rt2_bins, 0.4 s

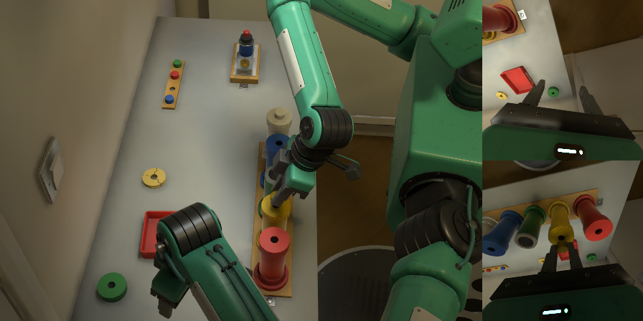R 357 137 186, 34 6 -94, -17 99 0, 22. L 474 399 210, 17 -4 -99, 25 97 0, 71. Camera 267 815 1085, 15 -63 -76, -97 -24 1

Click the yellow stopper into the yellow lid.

0 129 127 128 128 128 128 222 128 128 128 128 128 128 92
